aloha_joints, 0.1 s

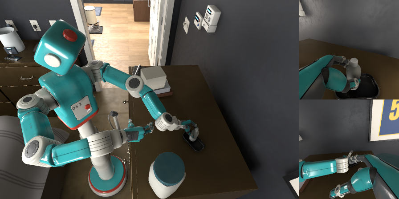R joints 93 23 -66 69 -62 56 -144, 402 49 220, -39 78 -49, 89 45 0, 63, tips 10 -7 81, 16 69 82, 4 70 83, -7 26 43, -14 25 39. L joints 93 18 -115 41 -134 64 -23, 552 239 67, 79 6 -61, 7 -100 0, 24, tips 10 -14 82, 16 -48 83, 4 -48 83, -6 -26 38, -14 -26 34. Torso joints 630. Camera 601 -183 691, -39 53 -75, 78 63 5
[1.631, 0.313, -2.007, 0.711, -2.332, 1.117, -0.410, 0.37, 0.010, -0.014, 0.082, 0.016, -0.048, 0.083, 0.004, -0.048, 0.083, -0.006, -0.026, 0.038, -0.014, -0.026, 0.034, 1.620, 0.402, -1.150, 1.204, -1.090, 0.976, -2.511, 1.00, 0.010, -0.007, 0.081, 0.016, 0.069, 0.082, 0.004, 0.070, 0.083, -0.007, 0.026, 0.043, -0.014, 0.025, 0.039, 0.630]

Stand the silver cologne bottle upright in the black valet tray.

[1.619, 0.305, -2.004, 0.691, -2.327, 1.107, -0.416, 0.14, 0.012, -0.031, 0.077, 0.015, -0.039, 0.081, 0.004, -0.041, 0.080, -0.007, -0.026, 0.038, -0.014, -0.026, 0.034, 1.620, 0.402, -1.150, 1.204, -1.090, 0.976, -2.511, 1.00, 0.010, -0.007, 0.081, 0.015, 0.070, 0.083, 0.004, 0.070, 0.083, -0.007, 0.026, 0.043, -0.013, 0.026, 0.039, 0.630]
